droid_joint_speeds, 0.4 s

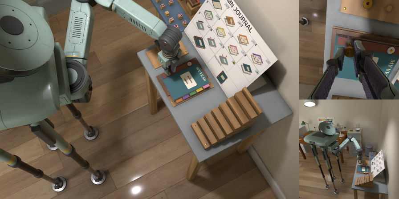R joints -76 111 87 124 71 81 -162, 610 77 873, 0 0 -100, 91 42 0, 17. Torso joints 618. Base. Camera 425 -567 2198, 5 37 -93, 98 -22 -3

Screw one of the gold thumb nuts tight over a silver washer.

[0.01, -0.03, 0.05, 0.02, 0.05, -0.03, -0.01, 1.00, 0.000, 0.000, 0.000, 0.000]
